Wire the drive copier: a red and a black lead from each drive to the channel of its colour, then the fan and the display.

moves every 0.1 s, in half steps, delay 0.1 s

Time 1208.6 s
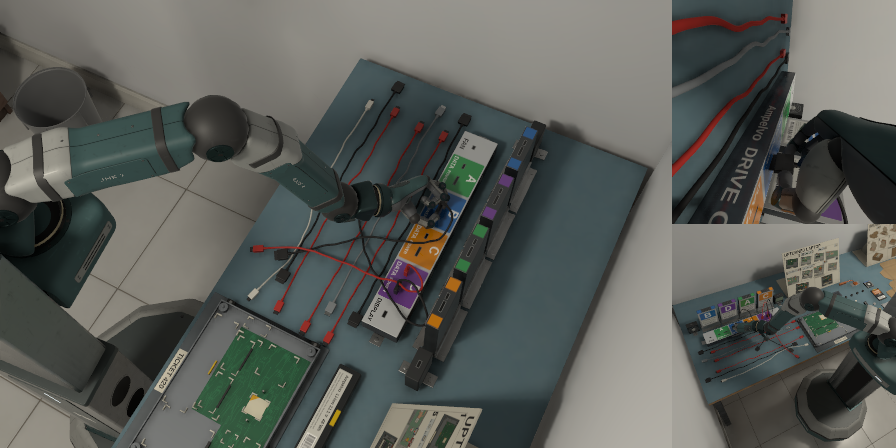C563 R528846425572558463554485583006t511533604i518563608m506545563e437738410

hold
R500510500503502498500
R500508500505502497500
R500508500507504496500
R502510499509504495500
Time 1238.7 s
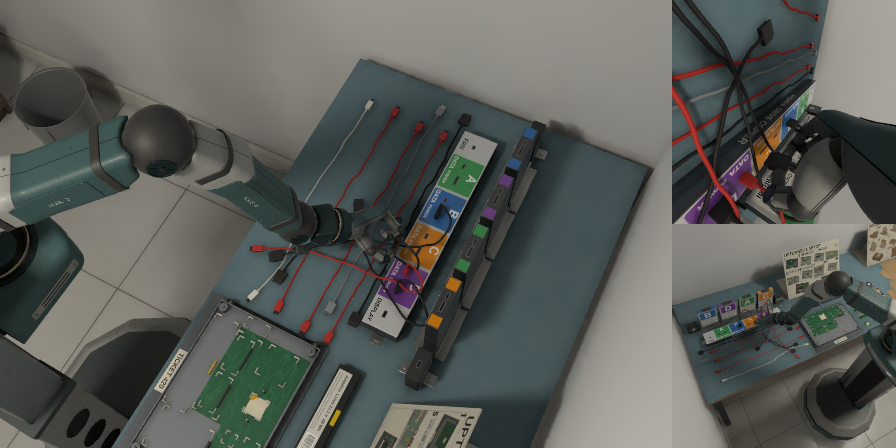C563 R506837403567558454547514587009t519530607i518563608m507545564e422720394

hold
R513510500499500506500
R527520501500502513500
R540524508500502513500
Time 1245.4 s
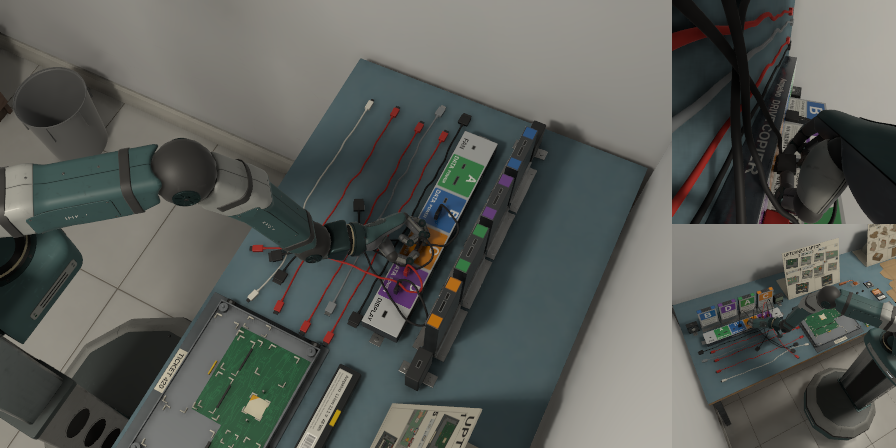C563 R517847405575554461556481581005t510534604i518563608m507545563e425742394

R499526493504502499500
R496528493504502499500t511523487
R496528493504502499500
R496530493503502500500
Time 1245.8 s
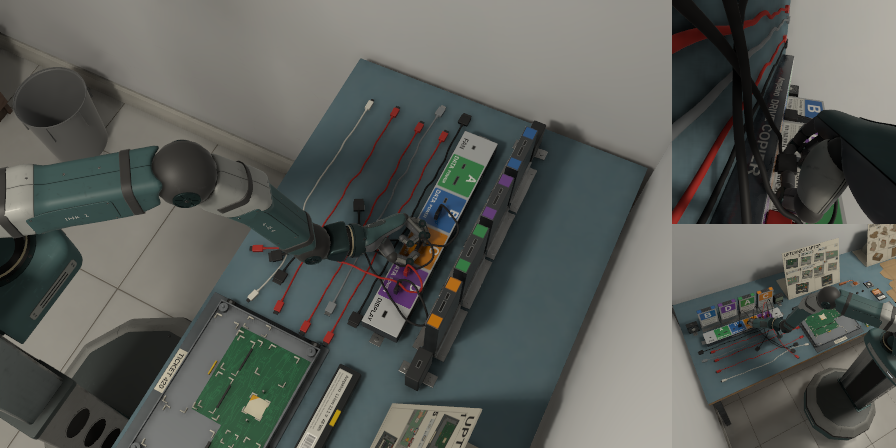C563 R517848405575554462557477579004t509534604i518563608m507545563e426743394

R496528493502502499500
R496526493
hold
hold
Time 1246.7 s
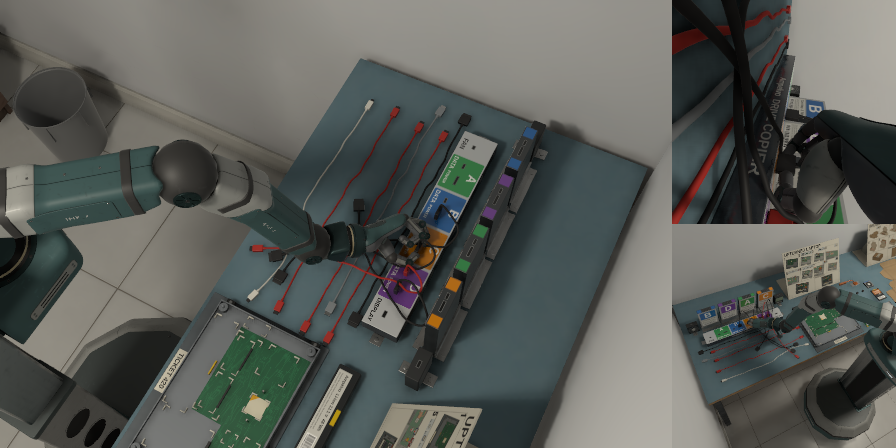C563 R517847405574555461556482581006t512533605i518563608m507545563e425741394

R504496502481492508500t507516492
R504492502485494507500t506516492i504482491
R504488502491496505500
R504490502494498502500
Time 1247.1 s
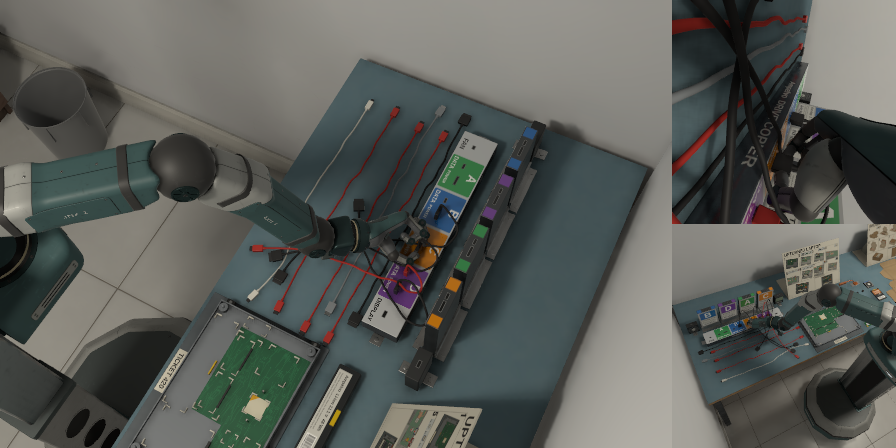C563 R517846405573554458553495585007t515530607i518561608m507545563e425738394

hold
hold
R503496503i503484491
R501498504500500500500t502513493i502489494m500499502
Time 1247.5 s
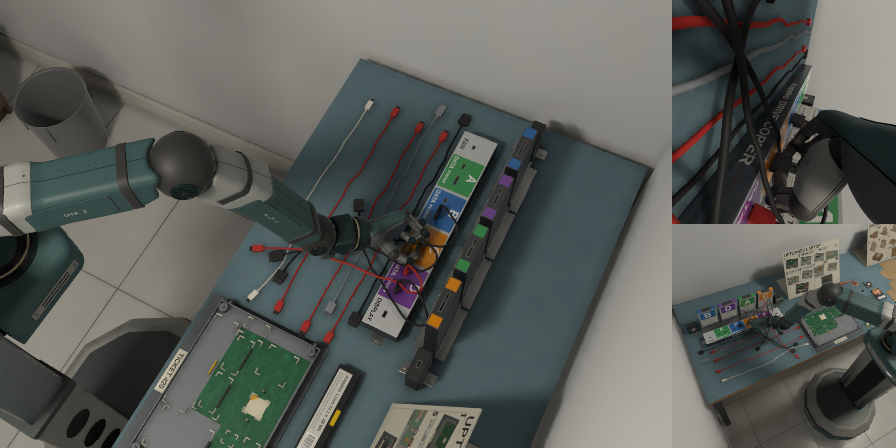C563 R517846406573554458552497585008t516530608i518561608m507545563e425738394

Rt502504497i500498497m500500506
R500502503t501498500i498504499m500499510
Rt502497500i499505499m500499509
Ri499505500m500500506
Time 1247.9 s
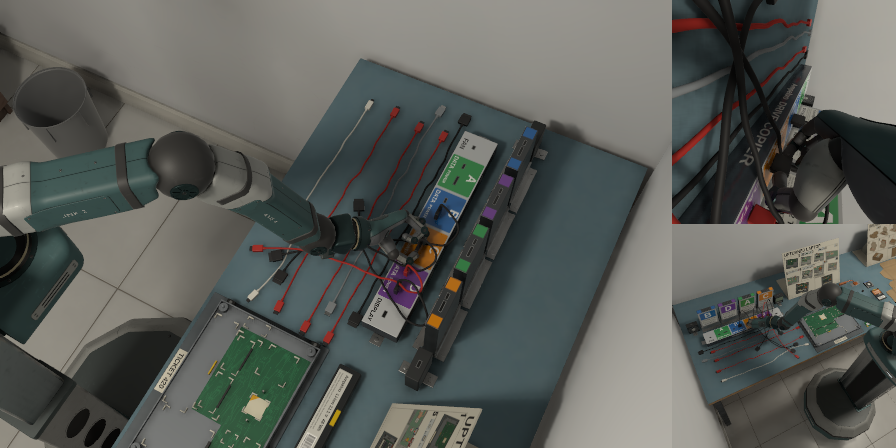C563 R517846406573554458552497585011t516528608i518564608m507544572e425738394

Rt502498498
Ri500501500m500500501
Rt502500498
Rt502501498
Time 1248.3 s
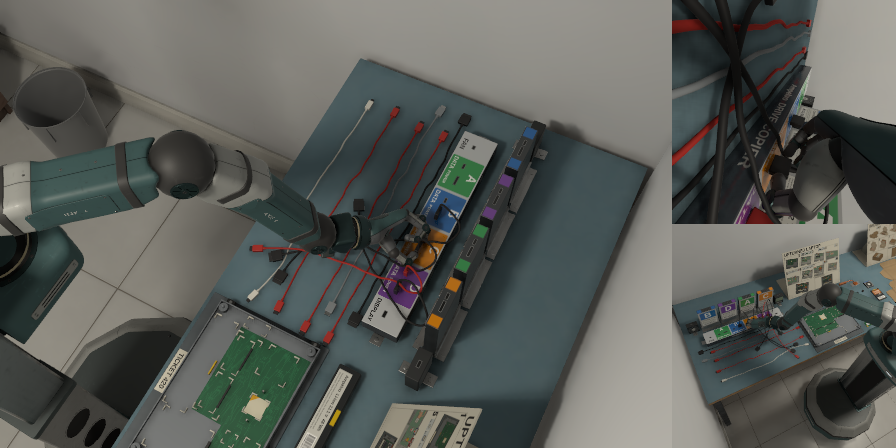C563 R517846406573554458552497585014t517526606i517567608m507544574e425738395

hold
R500500500
R495494504t500497499i499503500
R486482509500498500500t500496500
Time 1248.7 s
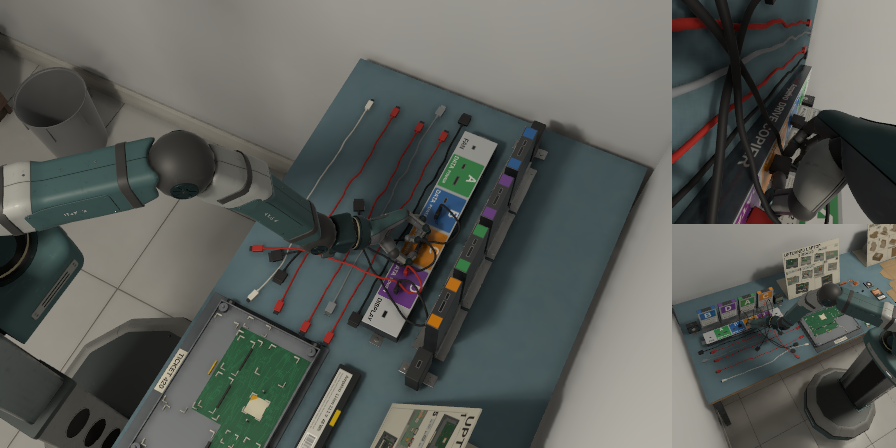C563 R517846406573554458552497585014t518526605i517567608m507543574e425737395

R474470516t500496500
R464460522503496500500t500497501
R458452524507498502500
R454452522514502507500t499500501
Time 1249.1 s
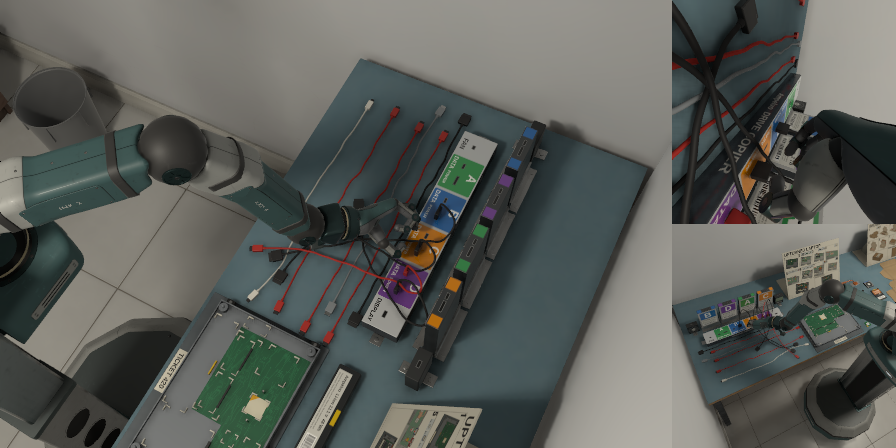C563 R510838411573556461550495586020t518522606i517570608m507543574e423727397

R458462519519506510500t499502501
R472478510524512514500
R484492503527516514500
R489498499528518516500
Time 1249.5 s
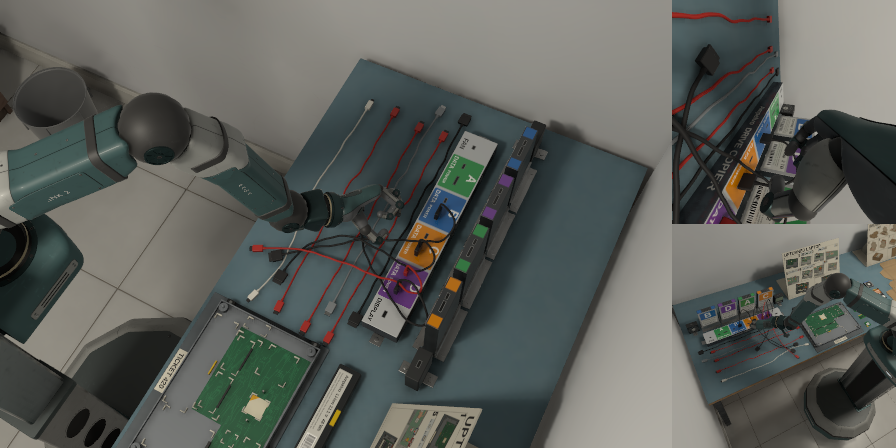C563 R503833413565568466557486581018t517523607i517570608m507543574e420717398

R490500498528518516500
R490498498527518514500
R492500499527518514500
R492500499527518514500
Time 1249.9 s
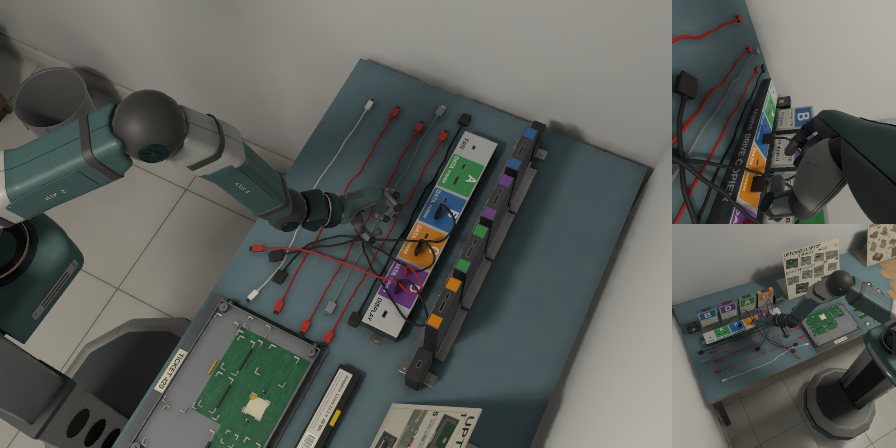C563 R501833413553581473569477568018t517524607i517570608m507543574e419715397

R492498499527520514500
R492496499527520514500
R492496499525520515500
R490498498524520514500
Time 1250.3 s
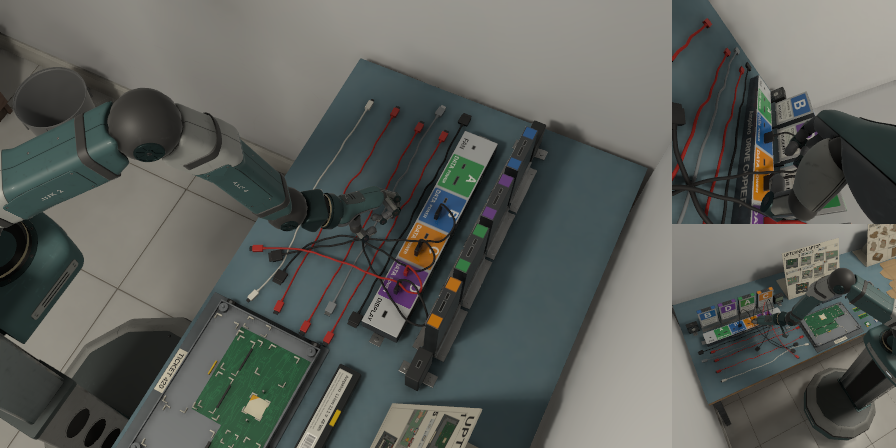C563 R498833414540590484581473552018t517524607i517570608m507543574e419712396

R492496499524520514500
R492496499526522513500
R492496499526522513500
R490494498524522514500
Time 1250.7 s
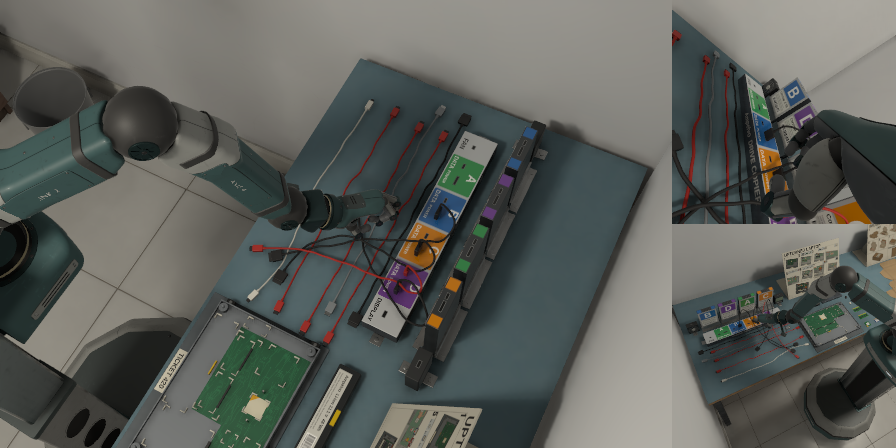C563 R496833414530595496590473534018t517524607i517570608m507543574e418710395

R493494498519516510500
R499496498509508505500
R500500500
hold
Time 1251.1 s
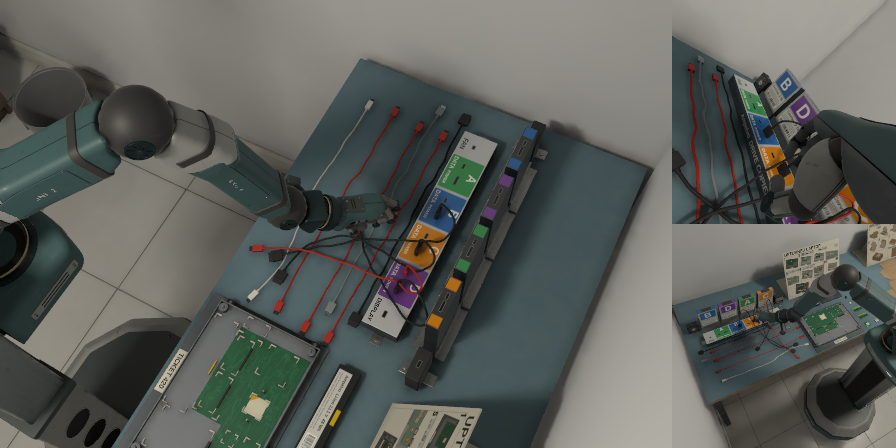C563 R495832414525597502594476524018t517524607i517570608m507543574e417709394

hold
B502500500
B509500499
B520500498
B531500497
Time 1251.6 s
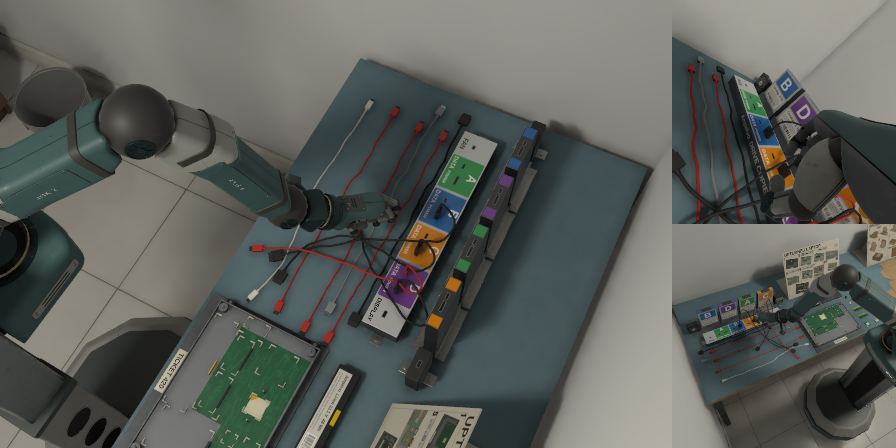C563 R496832415525597502594475524018t517524607i517570608m507543574e419709397

B540500496
B549500495
B556500494
B561500494
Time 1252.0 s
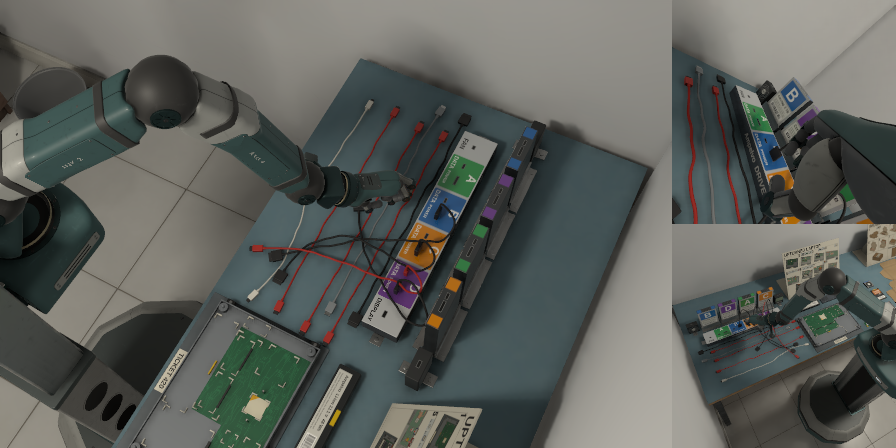C563 R506832430525597502594475523018t517524607i517570608m507543574e430709414

B565499494
B568499493
B569500494
B568500496
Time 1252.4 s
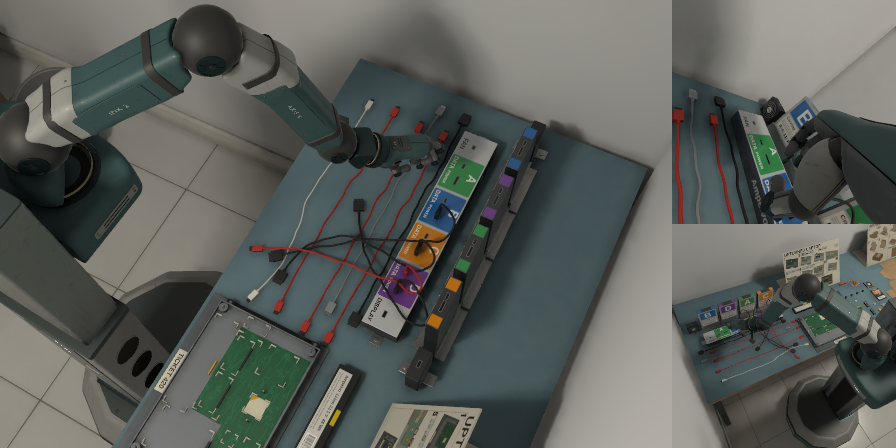C563 R521832451525597501595476521018t517524607i517570608m507543574e445709437

B565500494
B561499493
B555500494
B548500497
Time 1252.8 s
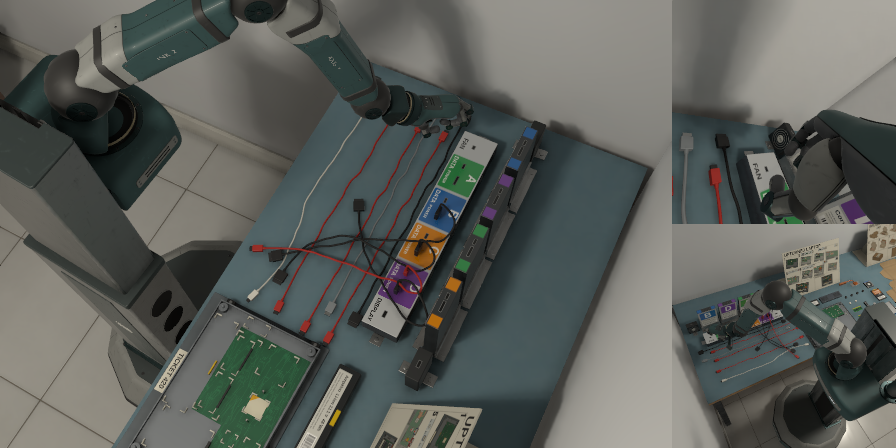C563 R536832471525597501595476519018t517524607i517570608m507543574e459709457

B539500497
B530500497
B520500498
B509500499
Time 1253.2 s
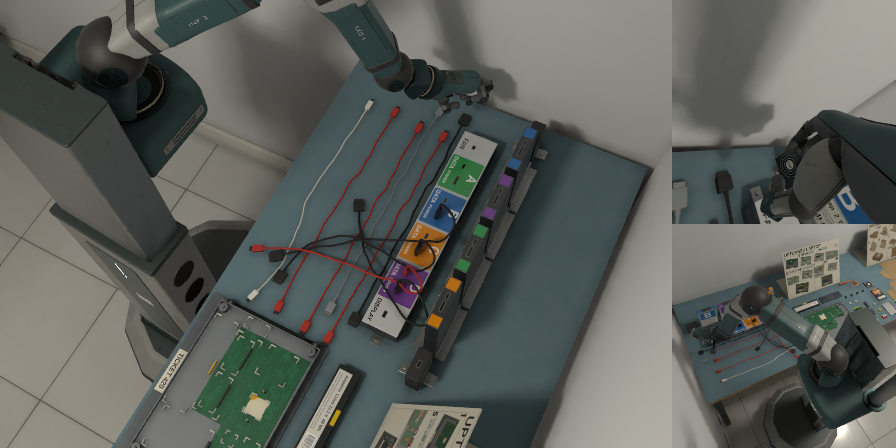C563 R545832483525597500595476519018t517524607i517570608m507543574e467709468

hold
hold
hold
hold
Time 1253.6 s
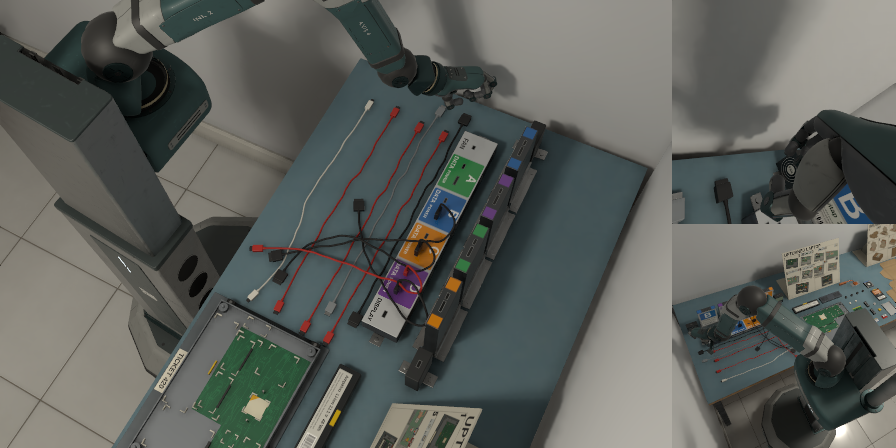C563 R546832483525597501595476519018t517524607i517570608m507543574e467709468

hold
hold
R497512497510510505500
R496526498521520511500
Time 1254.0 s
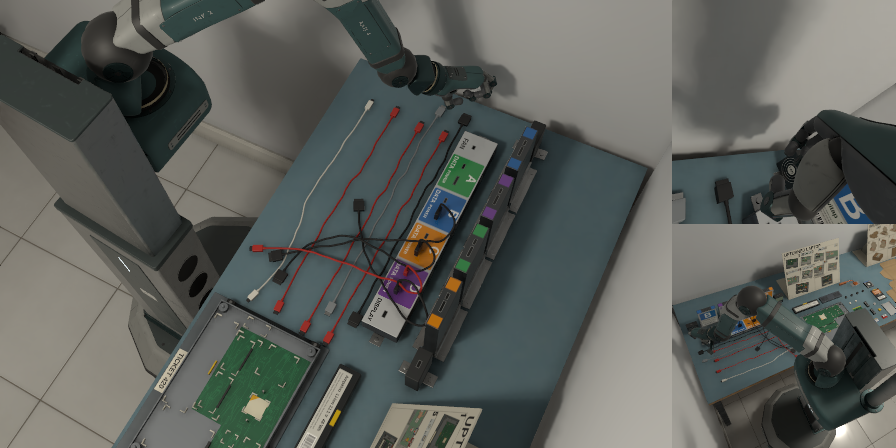C563 R546832484524597501595476518018t517524607i517570608m507543574e467709468

R494530497525524512500
R493528495526526511500
R493528495526526511500
R494528497524526511500
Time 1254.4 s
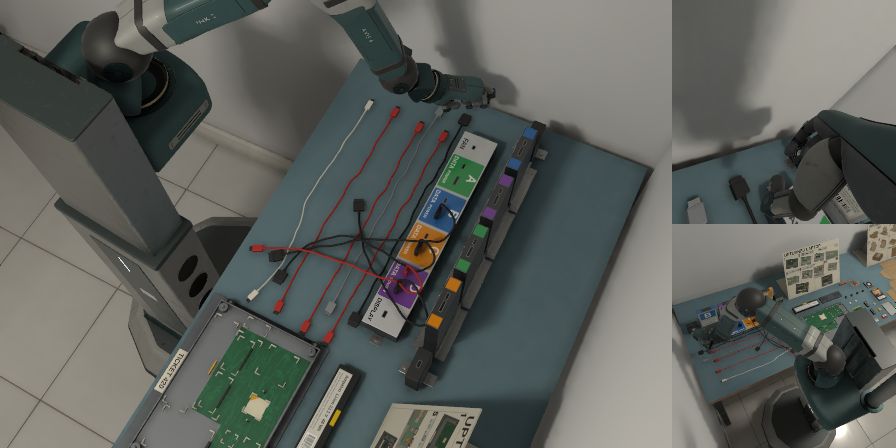C563 R544838484518597516598483496018t517524607i517570608m507543574e469714468

R493530495524526511500
R495528494524526511500
R493528493524526511500
R495526494521526511500
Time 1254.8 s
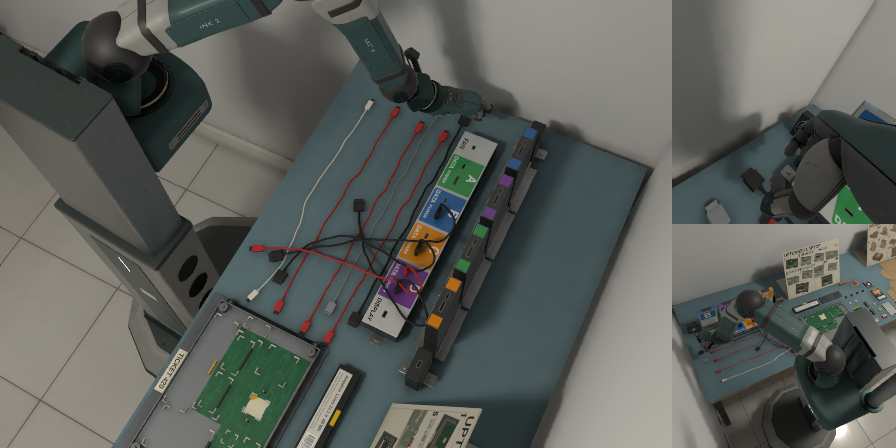C563 R543844483514594530597494475018t517524607i517570608m507543574e471718467

R496516496514516506500
hold
hold
hold
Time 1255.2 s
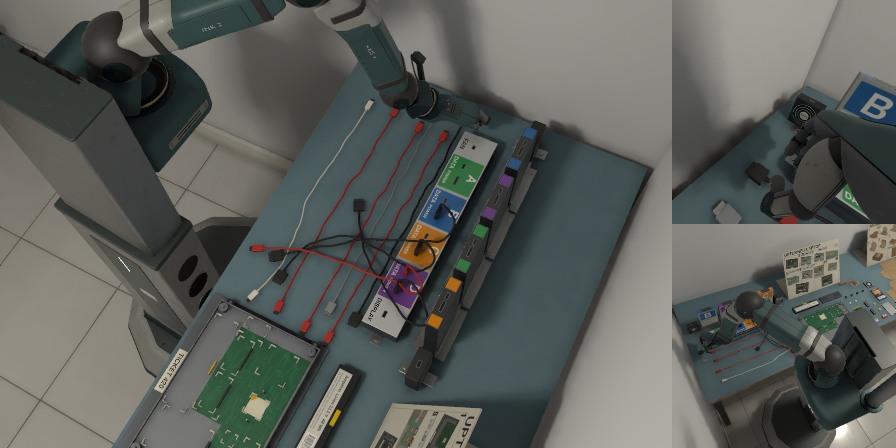C563 R542847483514592536594500465018t517524607i517570608m507543574e472719467

hold
hold
R501500499
hold
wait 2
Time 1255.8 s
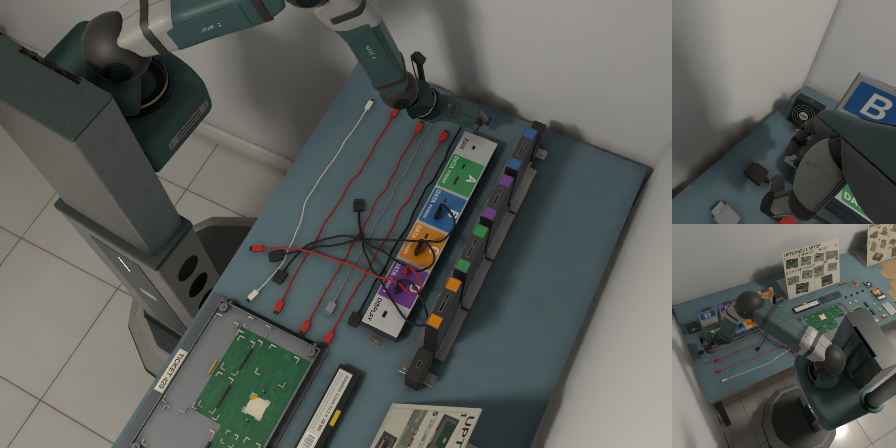C563 R542847483514592536594500466018t517524607i517570608m507543574e472719466

R505528512503502500500
R509554522506502500500
R509558524
R506542519503500497500
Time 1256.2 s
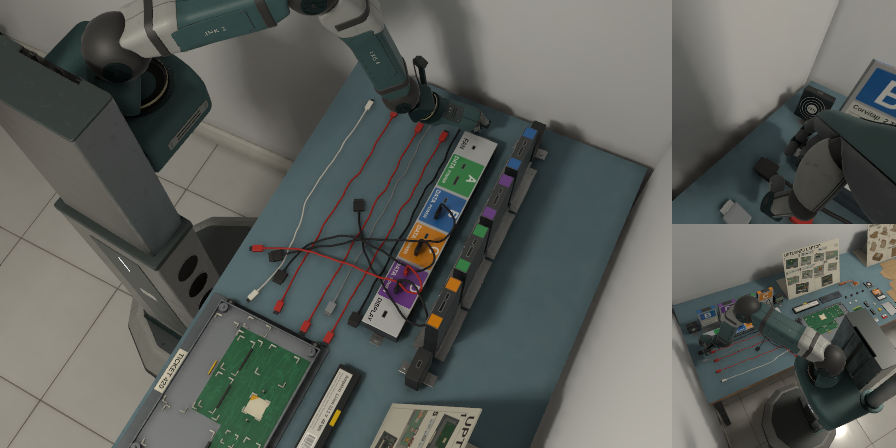C563 R544856486514591538594501465018t517524607i517570608m507543574e473728468

R501522510
hold
R500504500
Rt500504500i500495500
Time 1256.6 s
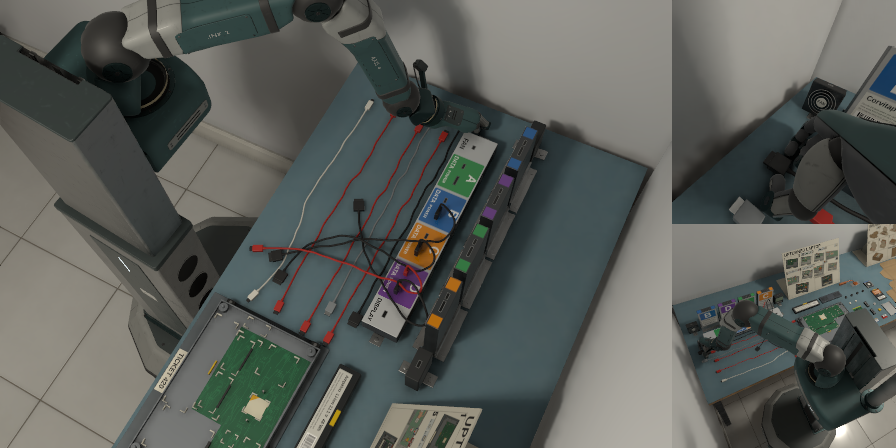C563 R544858488515591539594500465017t517524606i517570607m507543574e474731469

hold
hold
Rt500503500i500495500
Ri501495500
Rt500502500
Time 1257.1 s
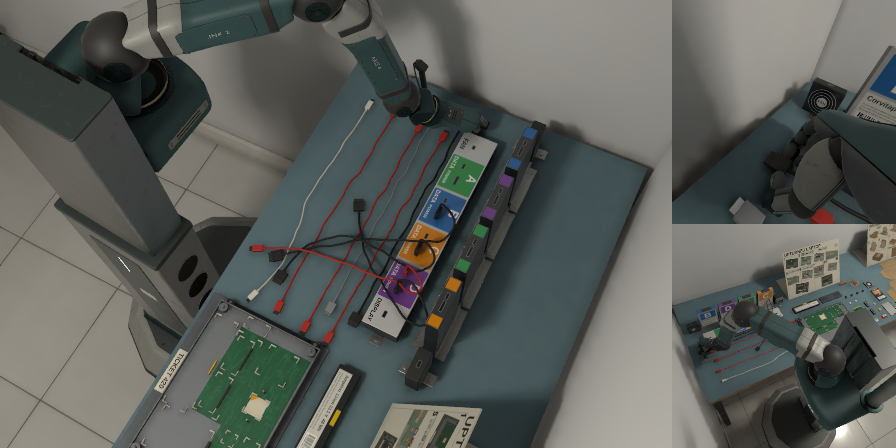C563 R544858488515591539594500465011t518528606i518564608m507543574e474731469

Rt499500500i500499499
Rt500505498i501495497m500500497
Rt500509496i501491495
Rt500510496m500500497
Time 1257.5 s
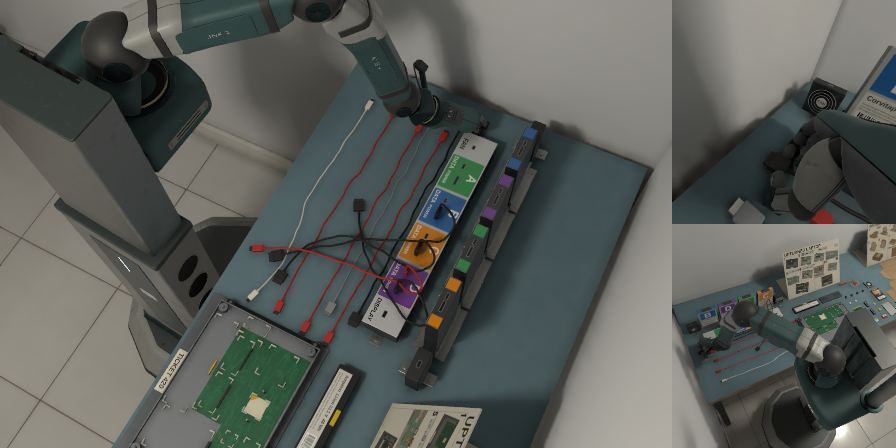C563 R544858488515591539594500465009t518528606i518563607m507543573e474731469

Rt500511496i502488495m500500497
Rm500500497
Rm500500497
Rm500500497
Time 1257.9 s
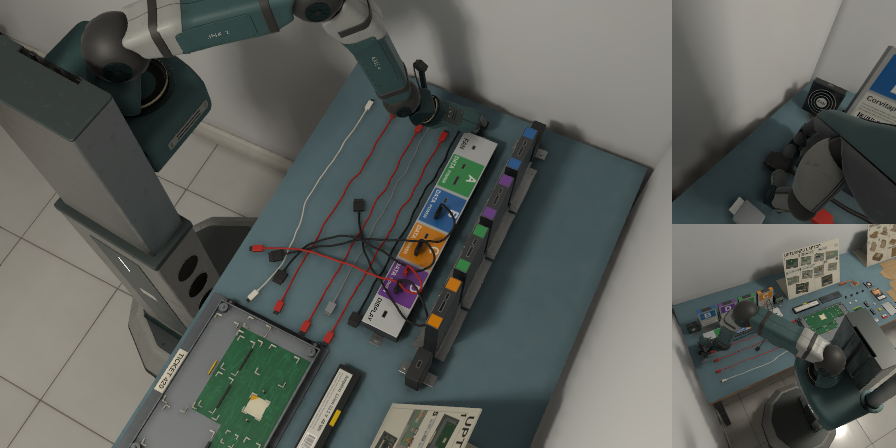C563 R544858488515591539594500465009t518529606i518563608m507544569e474731469

hold
Rm500500497
hold
Rm500500497
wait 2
R499488499m500501499
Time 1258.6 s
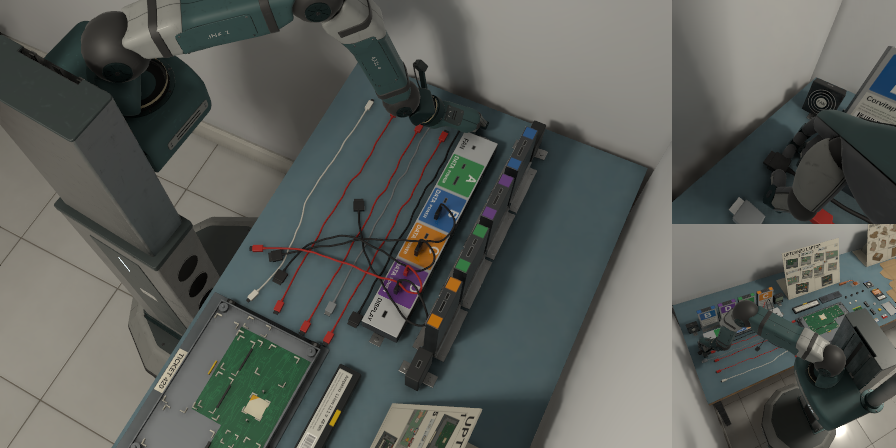C563 R544858488515591539594500465009t518529606i518563608m507544564e474731469

R500468497
R500446494t501509496i502490495
R500434489500502500500t500505497i501493496m500501499
R503430465501506501500t500504498i501494497
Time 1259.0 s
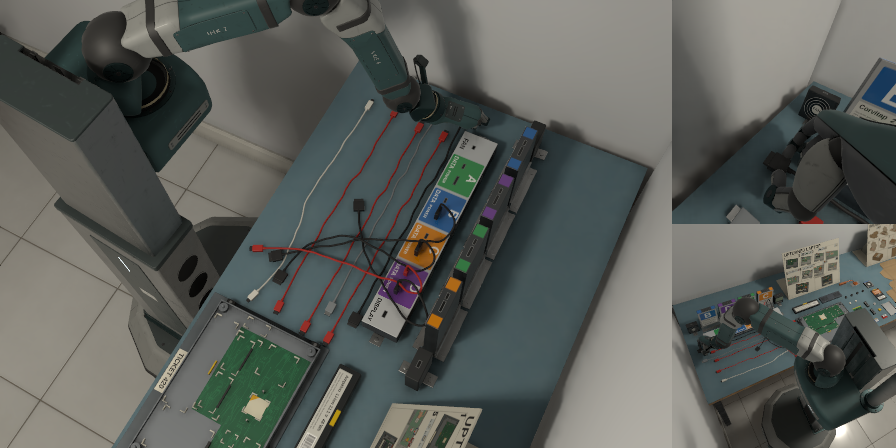C563 R544850487515591539593500465009t518529607i518563608m507544563e472722468

R508434438501512501500
R509442418501516501500
R508452411501518501500
R505456408501518501500
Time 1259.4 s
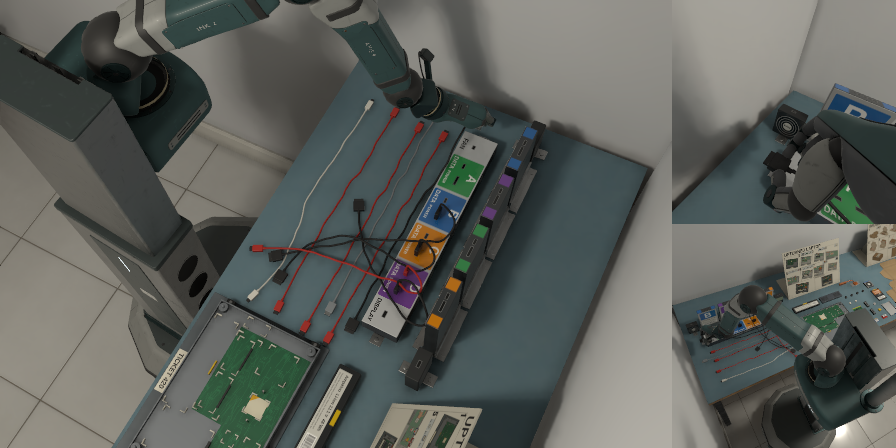C563 R546837473518591538590501456010t518529607i518563608m507545562e469711460

R502460411500518500500
R500476443500512500500
R499492479
hold
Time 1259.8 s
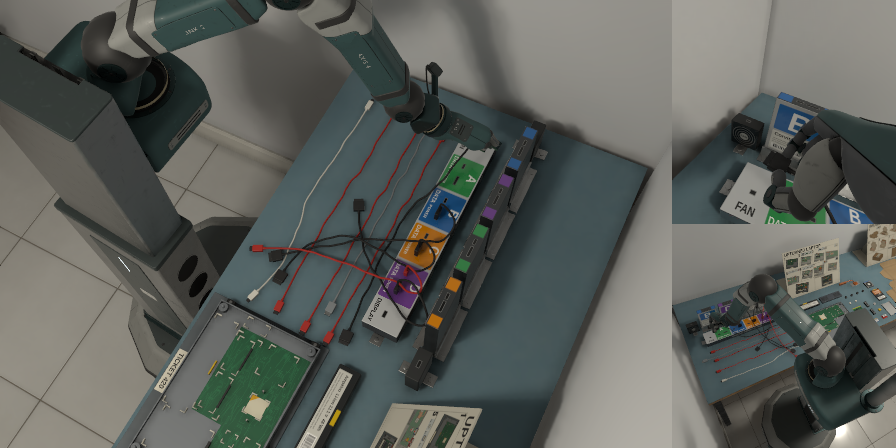C563 R546830459522590537585501447010t518529607i518563608m507545562e467706454

hold
hold
hold
hold
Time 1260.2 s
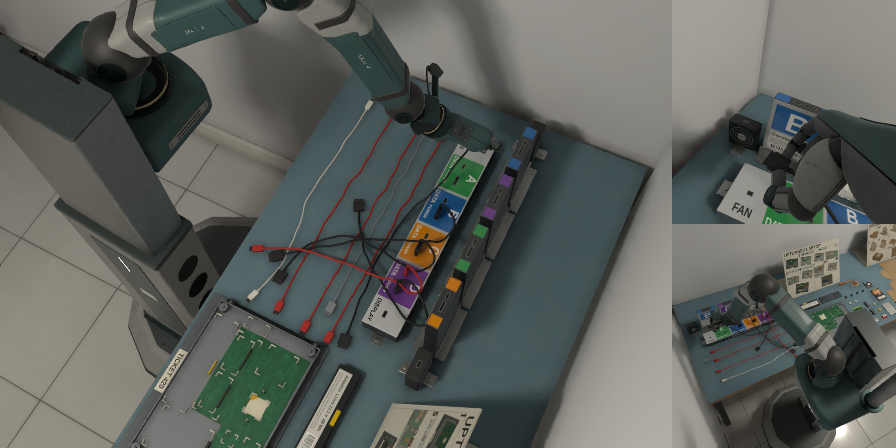C563 R546830458522591537585501447010t518529607i518563608m507545562e467706454

hold
B497500500
B488500500
B475500500
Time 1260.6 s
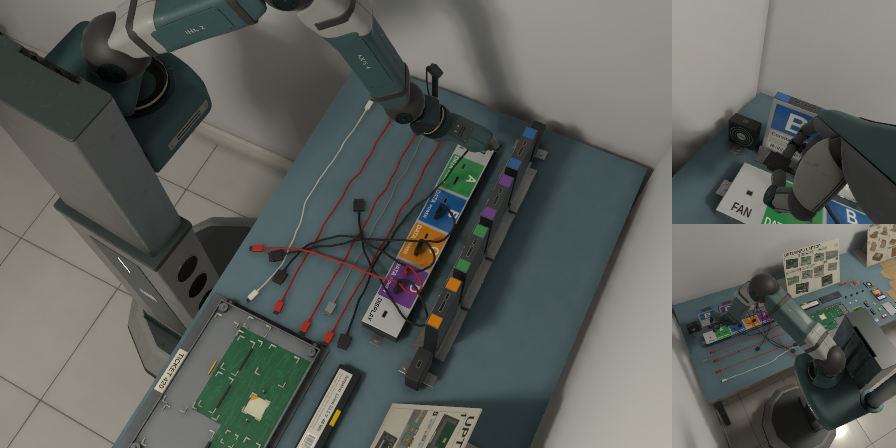C563 R545831457521591536585501447010t518529607i518563608m507545562e466706452

B461500500
B449500500
B442500501
B439500501
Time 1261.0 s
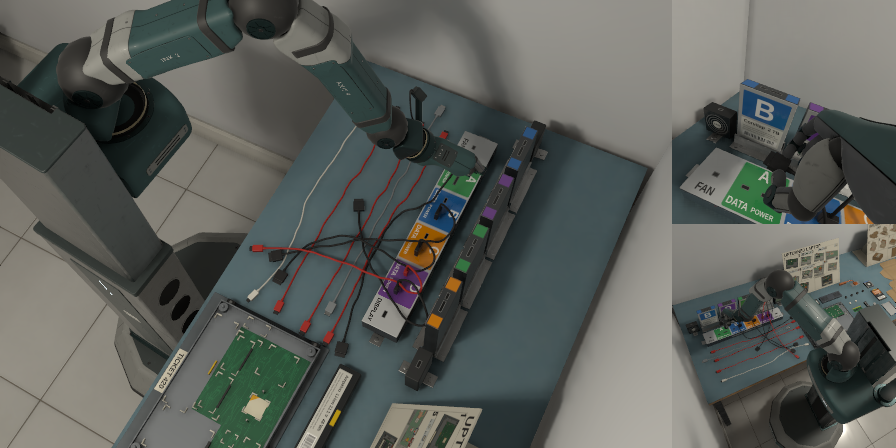C563 R534830440522591537585501447010t518529607i518563608m507545562e455706435

B439500501
B443500500
R500500500500500500500 B451500500
B461500500
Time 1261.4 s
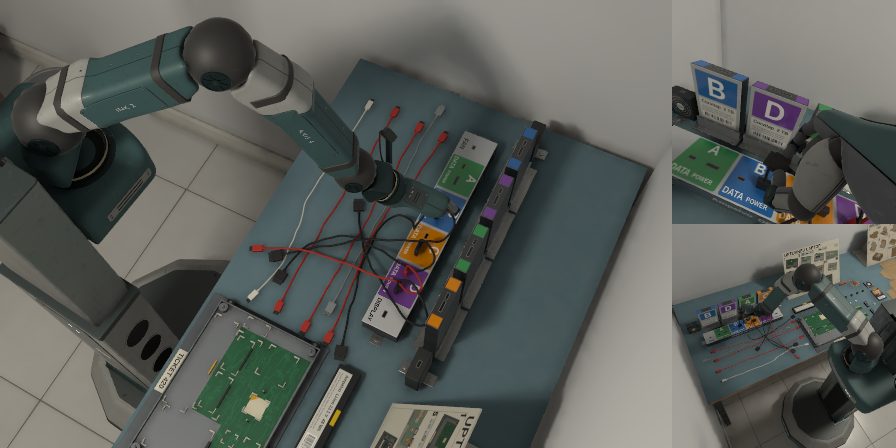C563 R521830420522590537585501447010t518529607i518563608m507545562e442706415

B474500500
B488500500
hold
hold
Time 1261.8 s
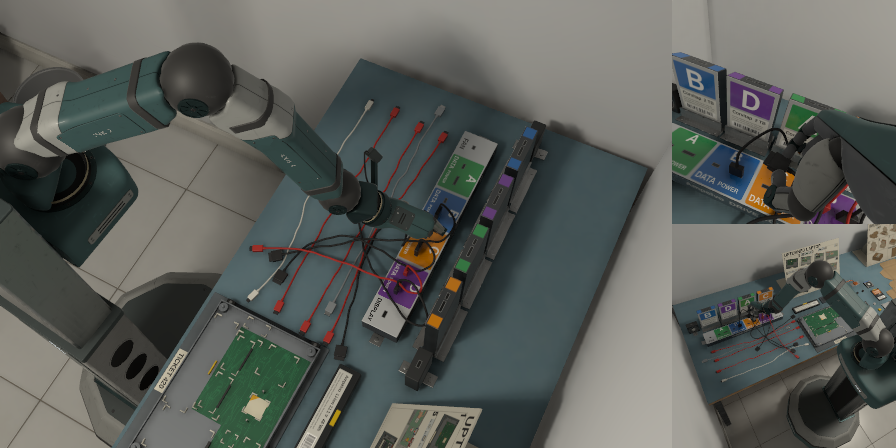C563 R517830414522590537585501447010t518529607i518563608m507545562e438706409

hold
hold
hold
hold
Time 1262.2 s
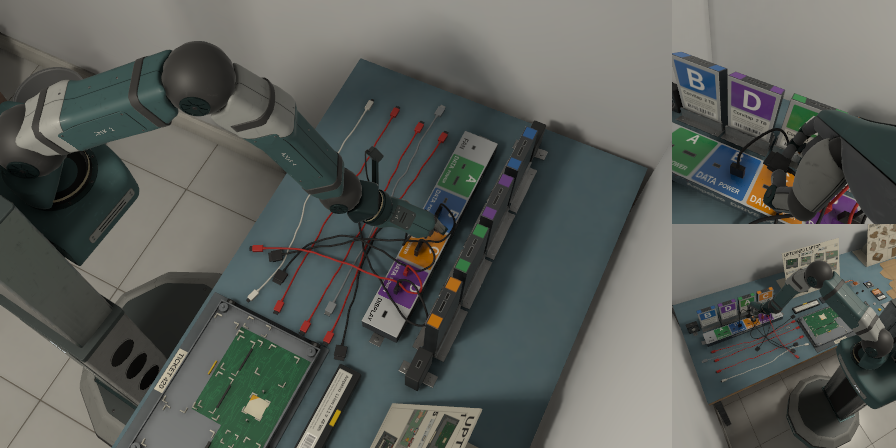C563 R517830414522591537585501447010t518529607i518563608m507545562e438706409

R532478508500498500500
R564454517500496500500
R575442523500494500500
R572440526
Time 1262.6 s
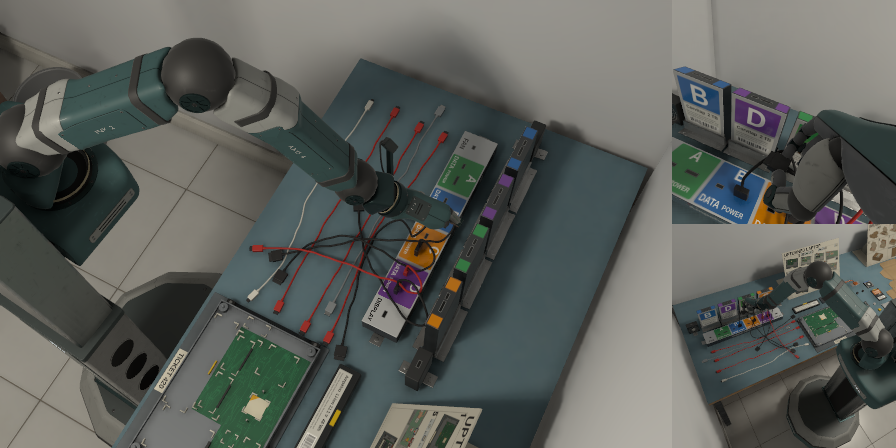C563 R528823417521591537586501449010t518529607i518563608m507545562e438706411

R571440527500494500500
R574444530499494499500
R578456535499494499500
R580472540499494499500i501493497
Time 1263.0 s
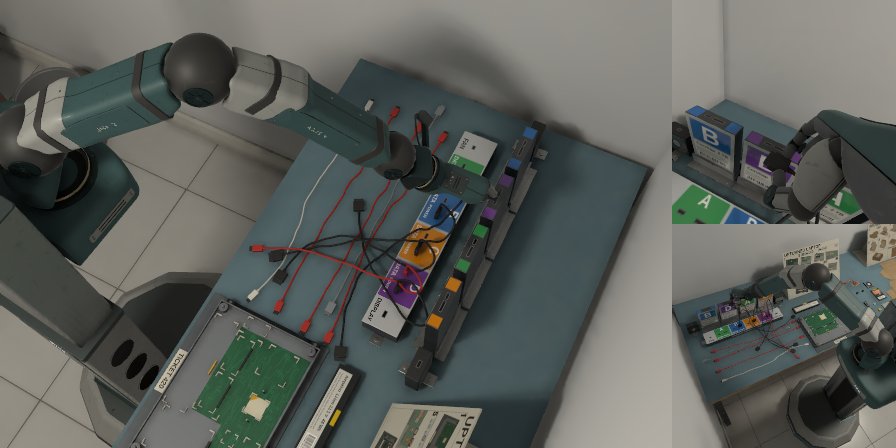C563 R544811424519591537588501453010t518529607i518563608m507545562e439708414

R576492544499494499500t500504497
R567508544499494499500t500506497i501492497
R548526535500496497500t500507497i501491496
R530536524500498497500t500508496i502490495
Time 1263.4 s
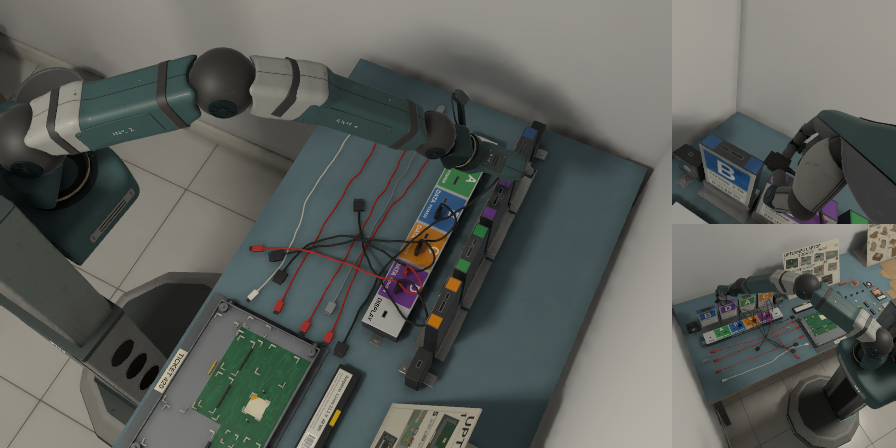C563 R558813433517591538590501457009t518529607i518563608m507545562e444723417

R514538512t500509495i502489494
R503532503t500505497i501492496
R499518499500500500500t500504498i501494497
R500506500
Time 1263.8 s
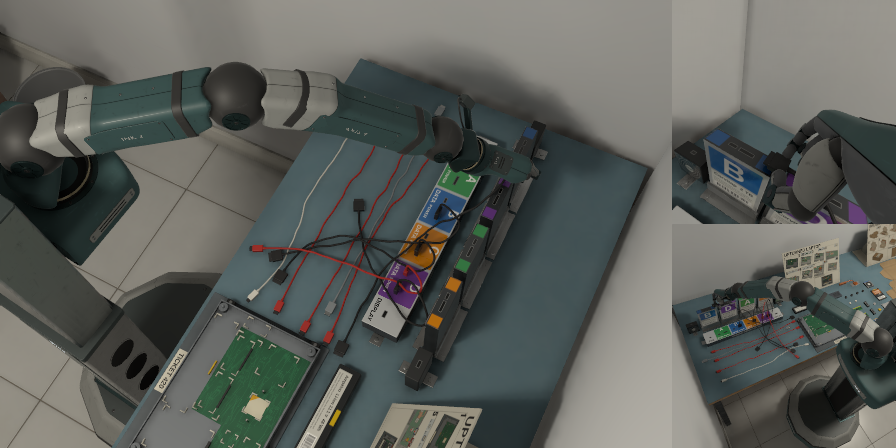C563 R559819434517591538590501457009t518530607i518563608m507545562e446730418

R500500500
hold
Rt500503498
R499506499503504497500t500502498i501496498m500500501
R497510497507508493500t500501499m500499502
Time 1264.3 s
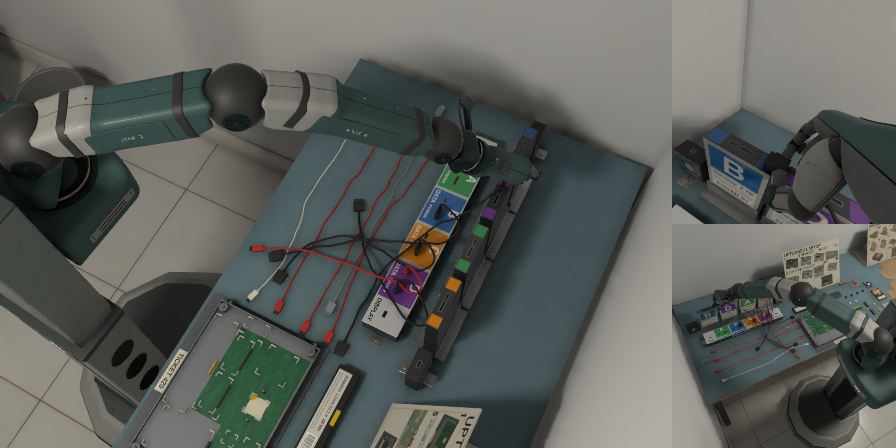C563 R559819434518591538590500457009t518529607i518563608m507545562e446730418

R497510497512512492500t500500499i501497499m500499503
R499504499515514492500m500499503
R499504499516514491500m500500503
R500504500515514489500
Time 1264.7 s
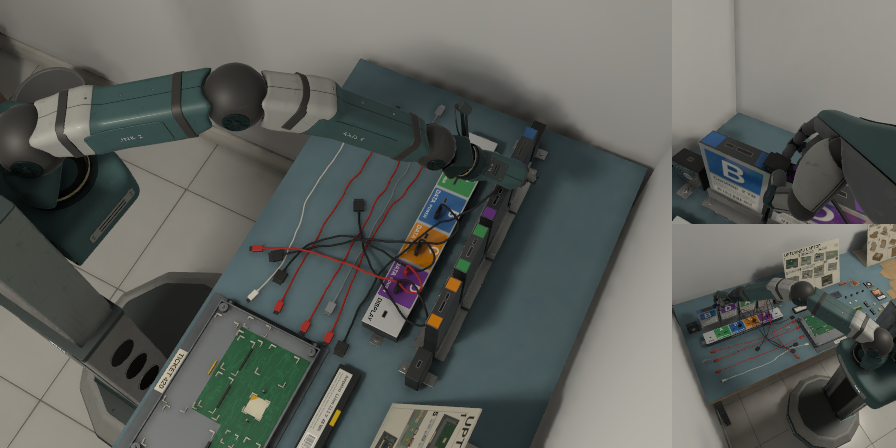C563 R559821434527586544586500449009t518529606i518563608m507544565e445729418

R500506500519514488500
R497508500519516488500m500500501
R497510500513510491500i500497499
R500510500m500499502
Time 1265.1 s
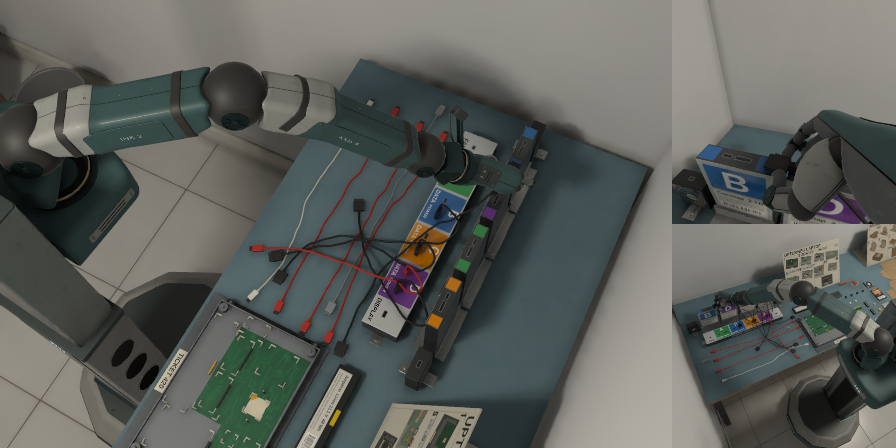C563 R560821434539577551580499440010t518529606i518563608m507544567e445729418

R500512500
R500512500
hold
hold
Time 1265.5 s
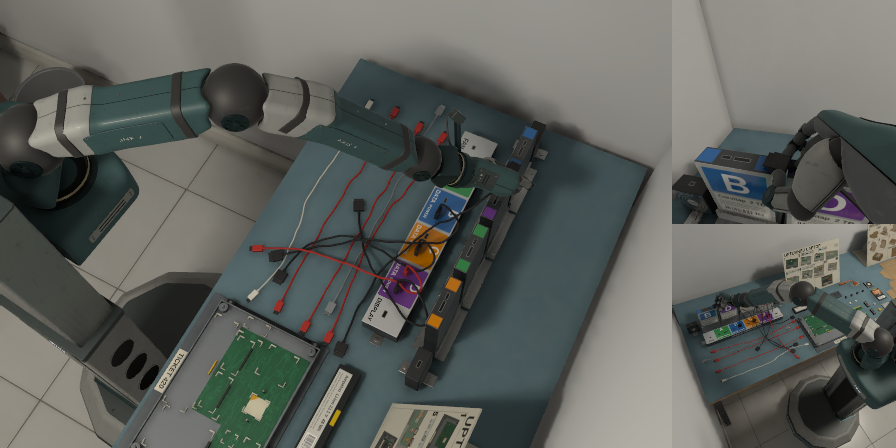C563 R560822434540576552580499440009t518529606i518563608m507543568e446730418

hold
R499506501t499503499i500495498m500500502
R499504501t499506498i501493497m500501500
Rt500508497i502491496m500501498
R500502500t500508497i502490496m500500497
Rm500500497
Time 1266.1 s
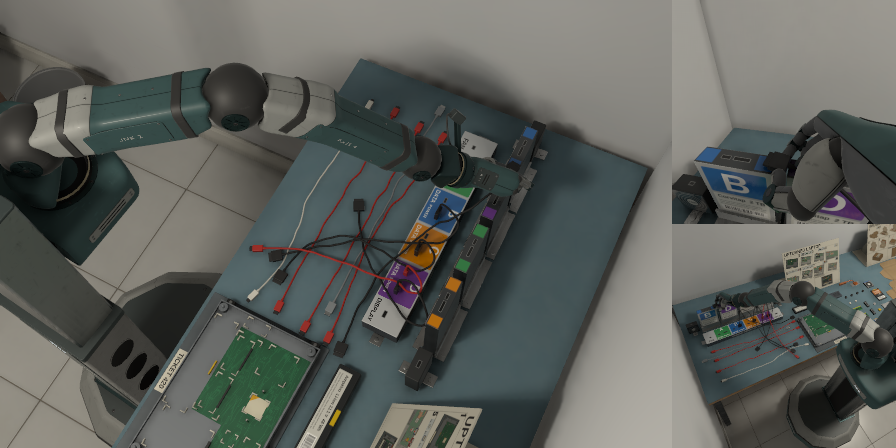C563 R560822434540576552580499440008t518530606i518563608m507544567e445729418

Rm500500497
Rt500508497
hold
R500500503m500501498
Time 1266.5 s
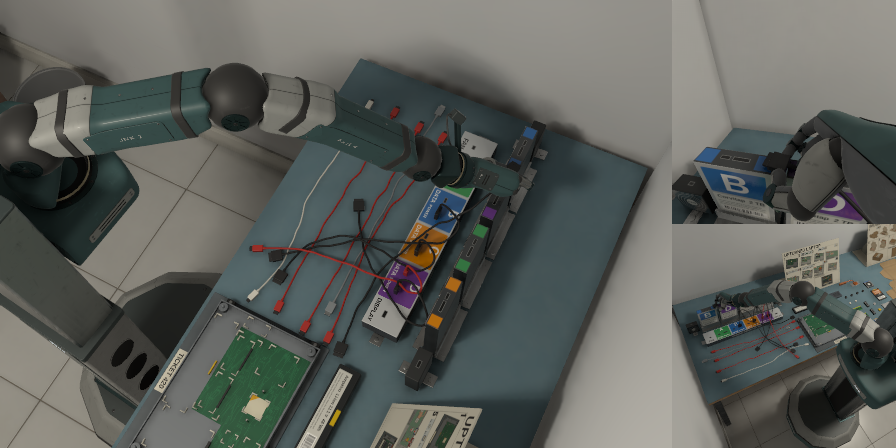C563 R560822434540576552580499440008t518530606i518562608m507544564e445729418

R497484503
R496468504t500507497i501491496
R484454506493494498500t500504498i501493497
R473452512486488499500i501494498
